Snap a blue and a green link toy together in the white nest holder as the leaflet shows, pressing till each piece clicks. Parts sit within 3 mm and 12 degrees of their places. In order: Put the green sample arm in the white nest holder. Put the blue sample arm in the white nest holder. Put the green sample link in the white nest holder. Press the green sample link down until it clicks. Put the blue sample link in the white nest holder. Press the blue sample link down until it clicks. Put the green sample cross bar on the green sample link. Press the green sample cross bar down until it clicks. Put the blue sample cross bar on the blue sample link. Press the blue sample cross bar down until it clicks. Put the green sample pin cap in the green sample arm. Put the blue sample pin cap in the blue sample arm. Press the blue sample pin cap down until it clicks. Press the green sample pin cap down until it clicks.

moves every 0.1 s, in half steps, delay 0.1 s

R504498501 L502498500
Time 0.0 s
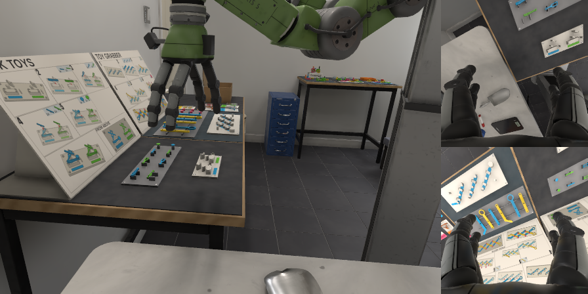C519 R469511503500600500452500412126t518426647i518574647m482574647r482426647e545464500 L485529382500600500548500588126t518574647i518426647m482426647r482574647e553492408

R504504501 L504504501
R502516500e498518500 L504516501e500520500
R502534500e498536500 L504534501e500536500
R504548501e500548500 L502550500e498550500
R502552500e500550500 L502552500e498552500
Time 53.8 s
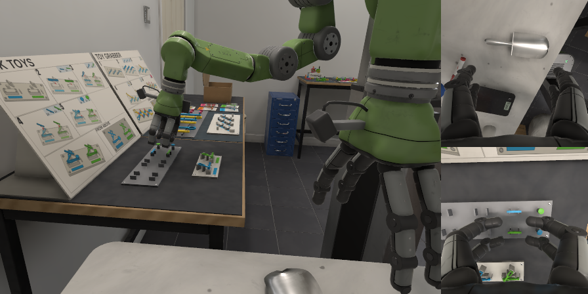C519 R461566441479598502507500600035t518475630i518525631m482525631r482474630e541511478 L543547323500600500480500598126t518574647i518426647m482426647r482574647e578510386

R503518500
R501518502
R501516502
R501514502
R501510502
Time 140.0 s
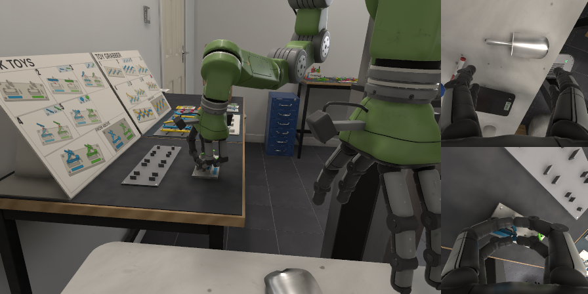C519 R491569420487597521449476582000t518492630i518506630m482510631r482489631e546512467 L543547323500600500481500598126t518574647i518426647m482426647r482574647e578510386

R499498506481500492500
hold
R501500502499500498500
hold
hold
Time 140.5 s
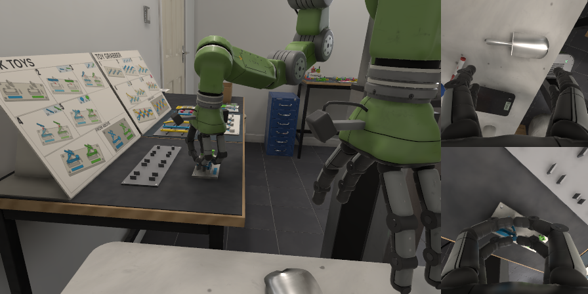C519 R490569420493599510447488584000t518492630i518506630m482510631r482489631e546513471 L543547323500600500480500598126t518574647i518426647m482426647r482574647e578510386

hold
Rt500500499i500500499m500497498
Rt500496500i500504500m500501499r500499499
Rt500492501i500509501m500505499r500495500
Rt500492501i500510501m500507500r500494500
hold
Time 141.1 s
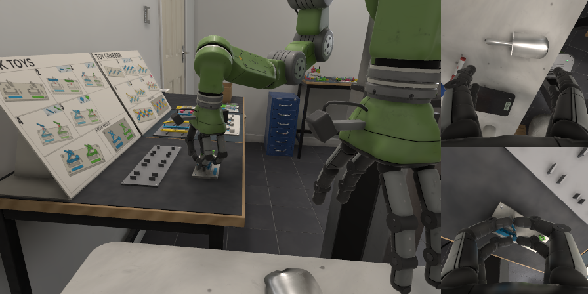C519 R490569420493599510447488584005t518488630i518509630m482511630r482488630e546513471 L543547323500600500480500598126t518574647i518426647m482426647r482574647e578510386

hold
hold
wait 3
R501496502t500495500i500505500m500505500r500495500
R503492500t500490501i500511500m500510500r500489500
R503486500t500488502i500512500m500511500r500488500
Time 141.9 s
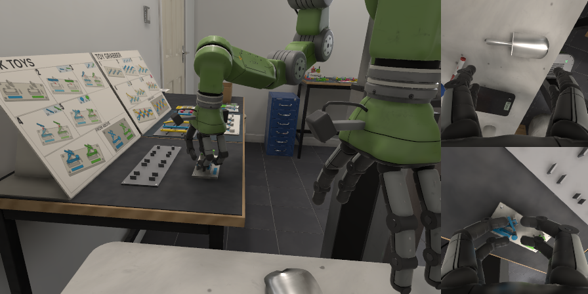C519 R490569420493599510447488584019t518482631i518517630m482518631r482483630e546513471 L543547323500600500480500598126t518574647i518426647m482426647r482574647e578510386

R501484502498504501500t500492501i500508500r500492500
R497488502498522501500
R492492503498546504500t500499499
R490494503498570504500t500500499
R488494504496586505500
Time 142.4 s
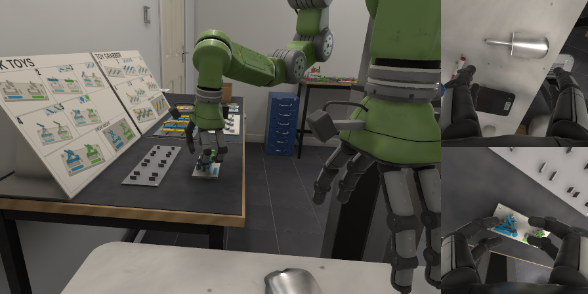C519 R490566420493599510461488591042t518470632i518529631m482529631r482471631e545513471 L543547323500600500480500598126t518574647i518426647m482426647r482574647e578510386

R488494504495592506500
R494496505495594506500
R496498505495594506500
R497496502495594506500
R498498501496594505500
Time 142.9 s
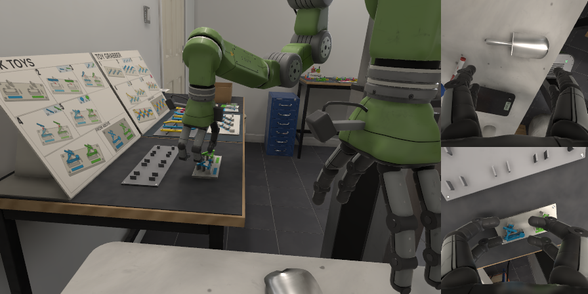C519 R487565421497599511540492591042t518471631i518529631m482529631r482471631e542515469 L543547323500600500481500598126t518574647i518426647m482426647r482574647e578510386

R500498500496594505500
R504500499496594505500
R505502496495592506500
R505502496496582505500
R505502496496566505500
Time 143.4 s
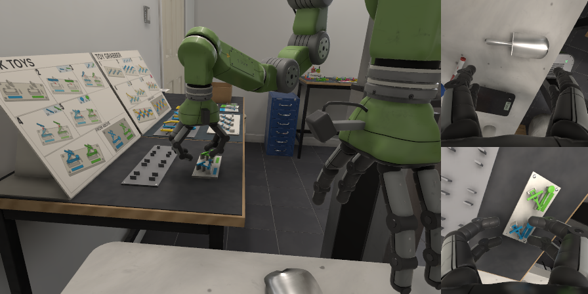C519 R487565420500600509595497532042t518471631i518529631m482529631r482471631e541519468 L543547323500600500481500598126t518574647i518426647m482426647r482574647e578510386

R503500498498548504500
R503500498498530501500
R503500500500514500500
R501500502
hold
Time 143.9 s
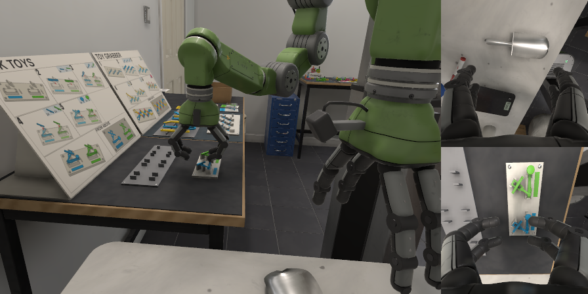C519 R488566419500600507600500493042t518471631i518529631m482529631r482471631e540522467 L543547323500600500480500598126t518574647i518426647m482426647r482574647e578510386

R501500502498500501500
hold
hold
R501504502
R501510502
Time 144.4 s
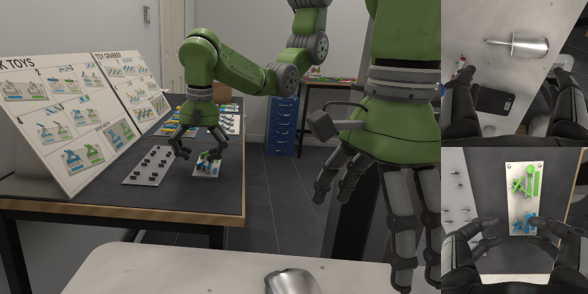C519 R488566419500600507600501493042t518471631i518529631m482529631r482471631e541522468 L543547323500600500481500598126t518574647i518426647m482426647r482574647e578510386

R501512502
R500508503
R501508504
R502508503
R503512500
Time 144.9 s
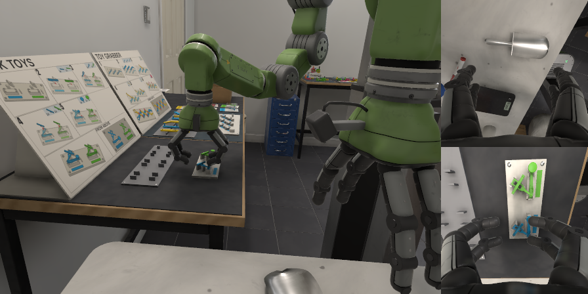C519 R488569419500600507600500493042t518471631i518529631m482529631r482471631e541523468 L543547323500600500481500598126t518574647i518426647m482426647r482574647e578510386

R503516500
R502522503
R504526505
R504526505502500499500i500503504m500502502
Ri500504505m500503503
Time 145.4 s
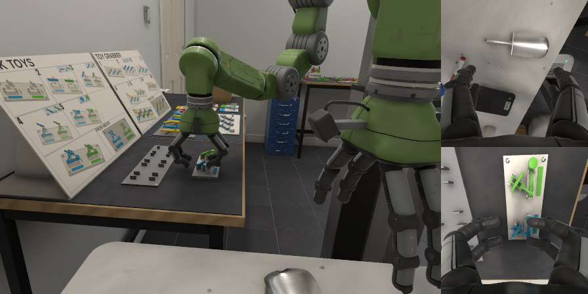C519 R488571418500600506600500493039t518471631i518526627m482526627r482471631e541524468 L543547323500600500481500598126t518574647i518426647m482426647r482574647e578510386

Ri500505506m500504505
Ri500506507m500505506
R501520507501500502500i500507507m500506506
Ri500507508m500506506
Ri500508508m500507506
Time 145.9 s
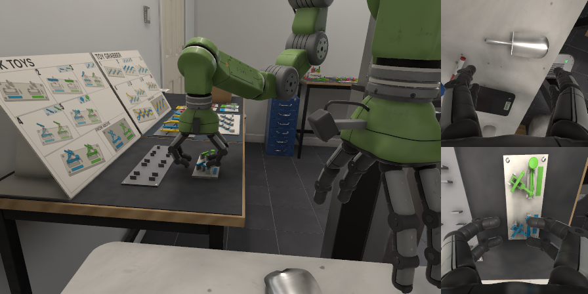C519 R488571418501600506600499493040t518471631i518527628m482527628r482471631e540524468 L543547323500600500481500598126t518574647i518426647m482426647r482574647e578510386

Rm500507506
Ri500509508m500507506
hold
R505520506i500509507m500507506
R505512506i500510507
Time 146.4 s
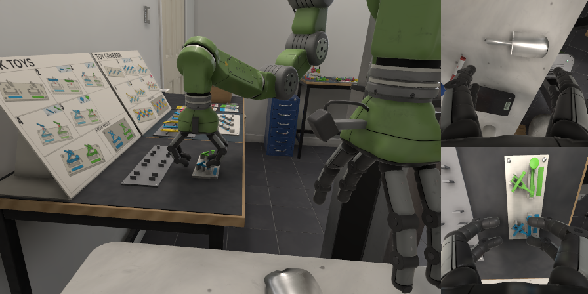C519 R488570418501600506600499493041t518471631i518527630m482528630r482471631e540524467 L543547323500600500481500598126t518574647i518426647m482426647r482574647e578510386

R505504506m500508505
R505496506i500510506
R505490506
R505484506i500508502m500504501
R505482519i500500498m500497497
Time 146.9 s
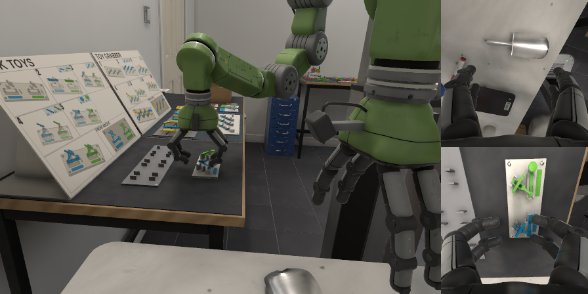C519 R488568419501600507600499493049t518471631i518536636m482535635r482471631e540523468 L543547323500600500481500598126t518574647i518426647m482426647r482574647e578510386

R506486543i500494495m500495496
R505498565500498500500i500493495m500495496
R505506575i500495497m500497498
R506510566500498500500
R505512549
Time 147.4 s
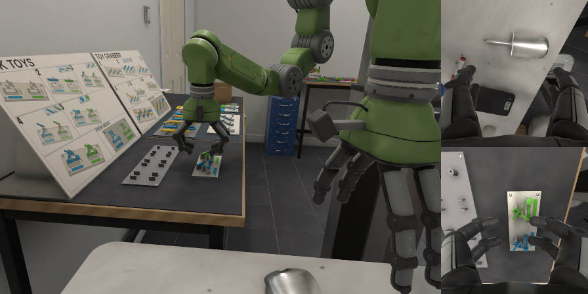C519 R489567432501600506600500494043t518471631i518530631m482530631r482471631e545523475 L543547323500600500480500598126t518574647i518426647m482426647r482574647e578510386

R504512528503498500500
R503512513
R502512503
R501516502
R501518502
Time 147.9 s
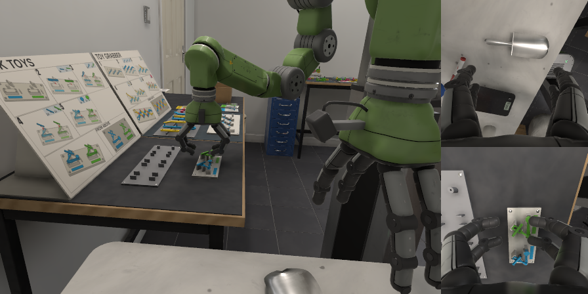C519 R489570437500600507600500495042t518471631i518529630m482529631r482471631e548525478 L543547323500600500480500598126t518574647i518426647m482426647r482574647e578510386

R502524503
R502526503
Ri500503505
Rm500501504
Ri500504507
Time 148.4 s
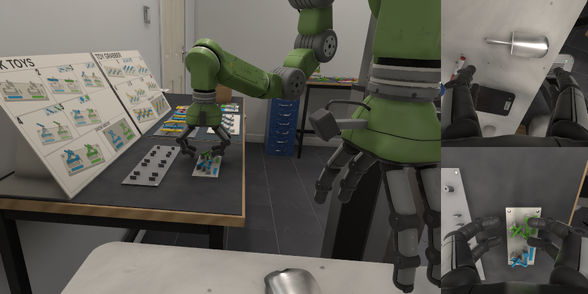C519 R490571436501600507600500495040t518471631i518527626m482528627r482471631e548526478 L543547323500600500481500598126t518574647i518426647m482426647r482574647e578510386

Ri500505507m500502505
Ri500505508
Ri500506508m500502506
R501518504
R499508506i500507508
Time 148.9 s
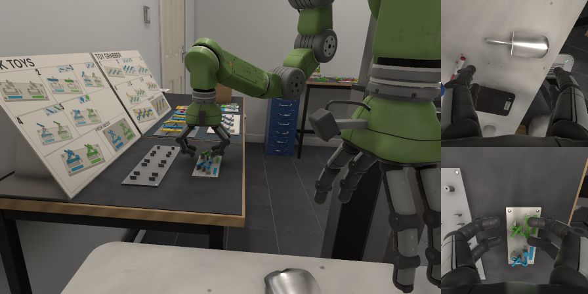C519 R490570436501600507600499495040t518471631i518527628m482528629r482471631e548526478 L543547323500600500481500598126t518574647i518426647m482426647r482574647e578510386

R499500506i500508508m500503505
R498494504i500509507
R501482504
R504466505m500501500
R507458512498500501500i500500498m500499497
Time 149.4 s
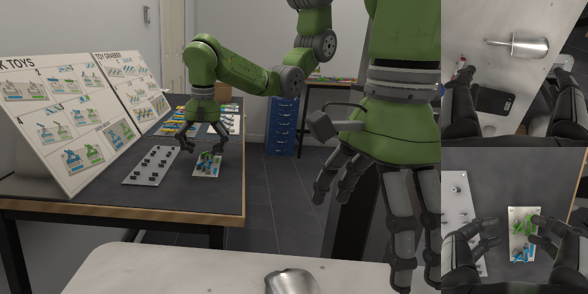C519 R489567437501600507600499495047t518471631i518534636m482531634r482471631e547524478 L542547323500600500480500598126t518574647i518426647m482426647r482574647e578510386

R511464524i500495495m500498497e516474518
R516470541496502501500i500495495
R520468555496502501500i500497497m500499499
R526466566494502499500m500500499
R527462568494502499500
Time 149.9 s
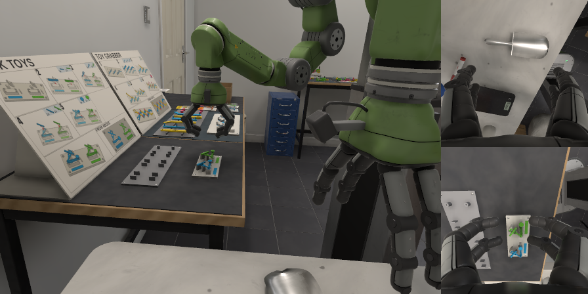C519 R493558446500600504600500494043t518471631i518529631m482529631r482471631e553519483 L543547323500600500480500598126t518574647i518426647m482426647r482574647e578510386

R525466562
R521472552497500500500
R515478542
R511484530499502498500
R507492515
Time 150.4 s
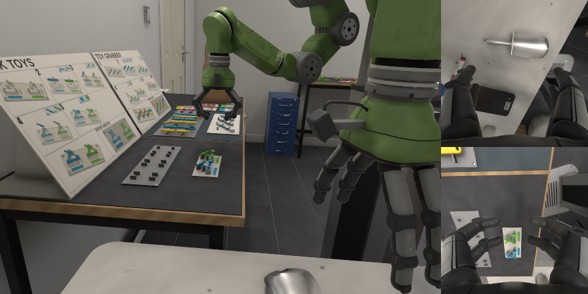C519 R498550459500600500600500494043t518471631i518529631m482529631r482471631e563514490 L543547323500600500480500598126t518574647i518426647m482426647r482574647e578510386

R503498508
hold
R501500502
hold
hold
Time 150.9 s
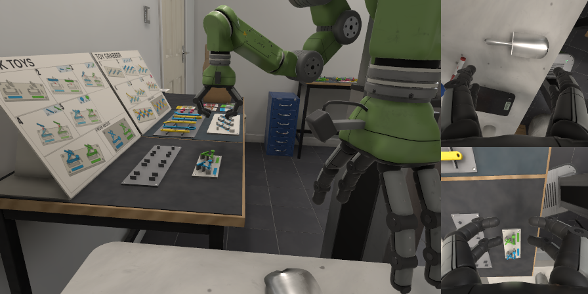C519 R498550460500600500600500493043t518471631i518529631m482529631r482471631e564513491 L543547323500600500480500598126t518574647i518426647m482426647r482574647e578510386

hold
hold
hold
hold
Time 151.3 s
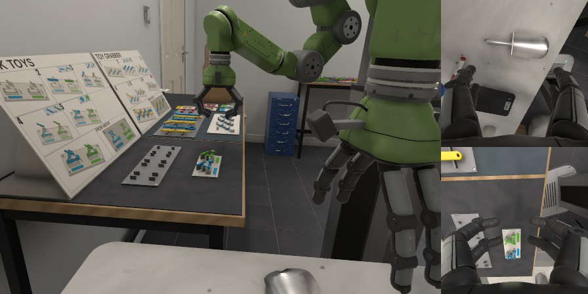C519 R498550460500600500600500493043t518471631i518529631m482529631r482471631e564513491 L543547323500600500480500598126t518574647i518426647m482426647r482574647e578510386

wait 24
R500500500
hold
R501500502
done
